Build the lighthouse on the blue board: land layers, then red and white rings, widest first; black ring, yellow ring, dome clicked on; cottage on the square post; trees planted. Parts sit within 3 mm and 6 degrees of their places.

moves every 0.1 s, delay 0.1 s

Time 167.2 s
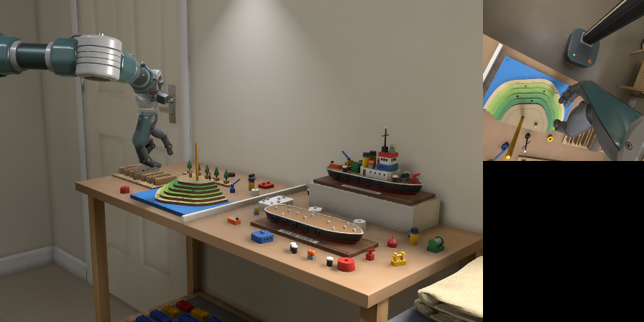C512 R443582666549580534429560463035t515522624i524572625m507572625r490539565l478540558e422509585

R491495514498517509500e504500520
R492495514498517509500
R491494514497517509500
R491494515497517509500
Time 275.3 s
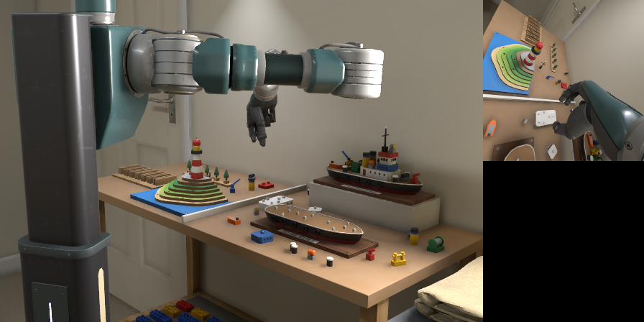C512 R516564631512599505475498597044t515517624i524576625m506576625r490540566l479540559e558515534

R543510465503485495500
R544509466504485495500
R544510466504484495500
R544511466503484495500
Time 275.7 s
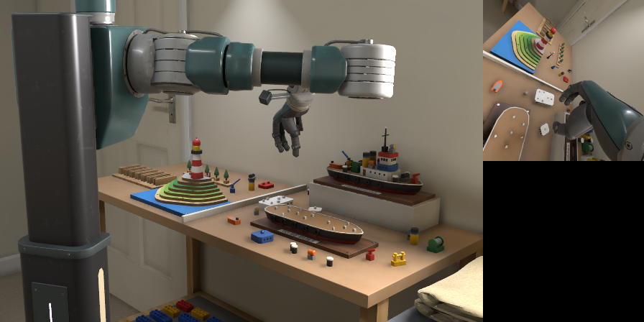C512 R535568617516598513455495589044t515517624i524576625m506576625r490540566l479540559e557512511

R544512467503484495500
R544512468503485495500
R545513470504484495500
R545515471504484495500
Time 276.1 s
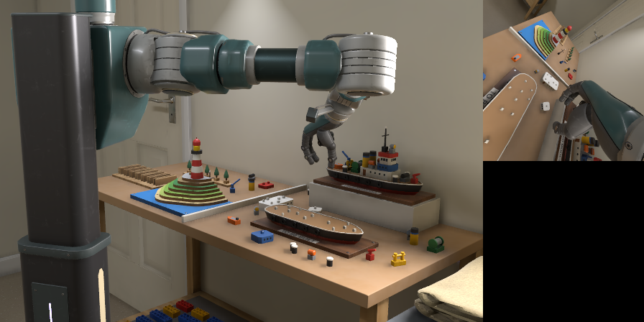C512 R554573605519596522436495577044t515517624i524576625m506576625r490540566l479540559e554509499

R545516472503484495500
R545517473503484495500
R545518474503484495500
R546518475503484495500
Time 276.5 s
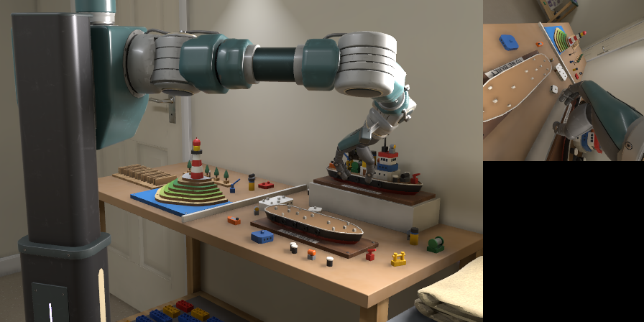C512 R574580594518593531420495560044t515517624i524576625m506576625r490540566l479540559e554509497

R546518476503484495500
R545520477503485495500
R540522479503486495500
R533523483503488496500
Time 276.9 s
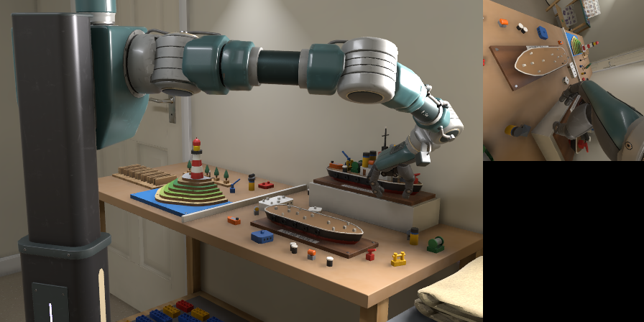C512 R593588585516590540409498541044t515517624i524576625m506576625r490540566l479540559e556513506

R519521490502492497500
R506517496
R499509498
hold
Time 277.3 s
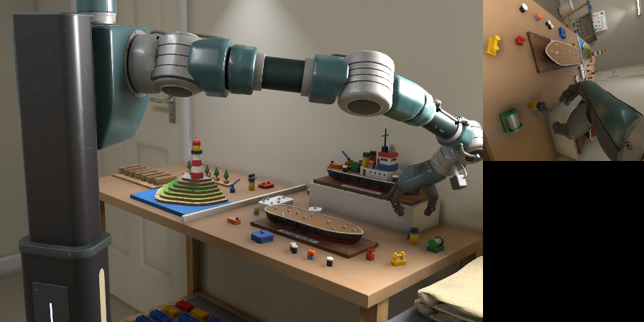C512 R603597581514588545405499530044t515517624i524576625m506576625r490540566l479540559e558519517

hold
hold
hold
R498506501t500505500i500496500m500495500
R497514502
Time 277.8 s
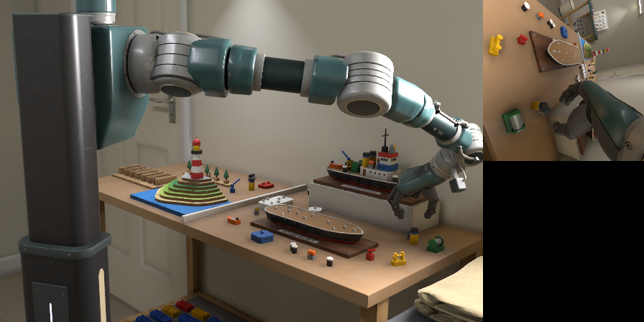C512 R603598581514588545405500530044t515517624i524576625m506576625r490540566l479540559e558519517

R497521502499500499500t500505500i500496500
R497523501t500504500i500496500m500495500
R497521501t500504500e497521513
R498515499i500496500m500496500
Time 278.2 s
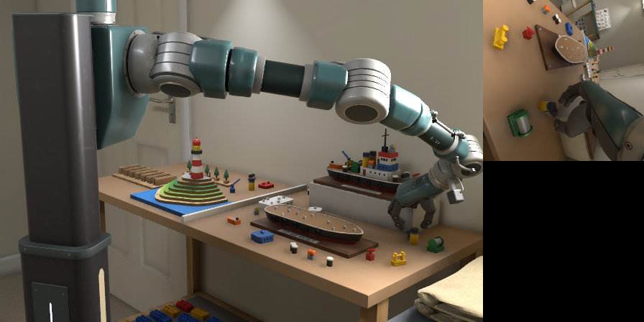C512 R602606582515588544405501530033t515523624i524571625m506571625r490540566l479540559e557523521

R498508498500500500500t500504500i500496500m500495500
R498501499t500504500
Rt500504500i500496500m500495500
Rt500504500m500495500
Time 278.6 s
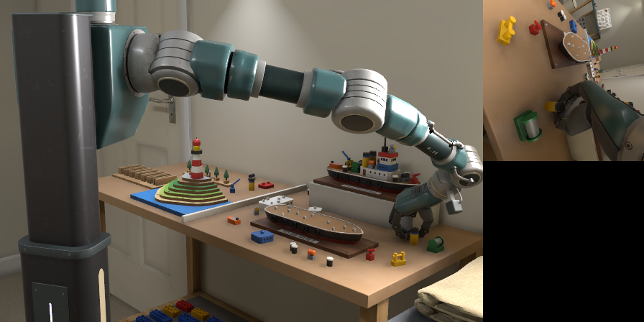C512 R602610582515588545405501530024t515527624i524567625m506565625r490540566l479540559e557527523

Rt500499500i500496500m500501500
Ri500496501m500501500
hold
Ri500495500
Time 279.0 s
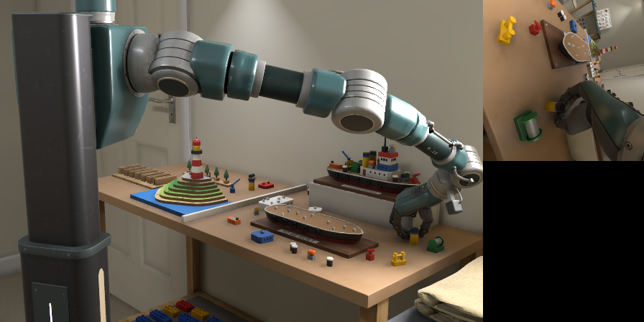C512 R602610582515588545405500530022t515527625i524563625m506564625r490540566l479540559e557527523

Ri500493499
Ri500494499
Rt501507499i499497499m500497499
Rt501514497i499496498m500494498r500500497l500500498
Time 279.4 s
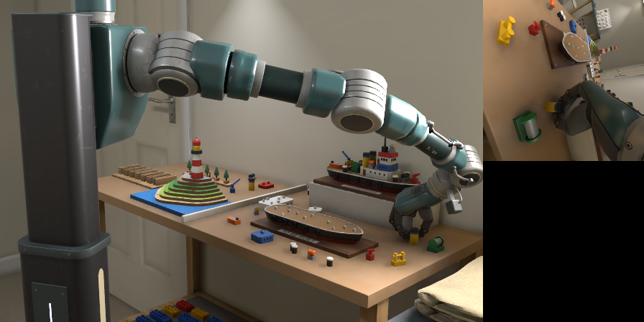C512 R602610582514588545405500530021t515526625i524560626m506564626r490540566l479540559e557527524

Rt501516496i499493497m499493497
Rt501513496i499492497r500500497l501500497
Rt501513496i499491497m499493497r500500497
R498499499m500494498r500500497l501501498
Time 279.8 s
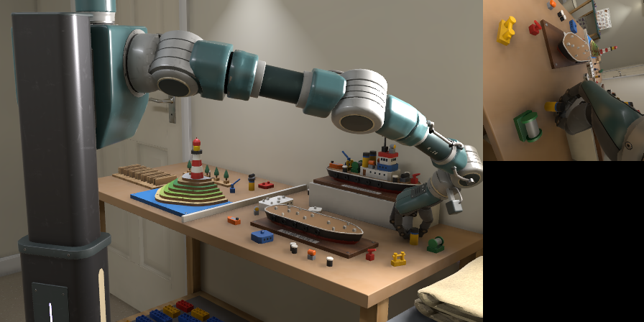C512 R602610582515588545405501530016t515530624i524559625m506562625r490540563l479540557e557527523

R498492499r500500497l500500498
R498483499
R496466498499502501500t501509498i498494498m500497499r500501497l500500498
R493453496498504502500l500501498
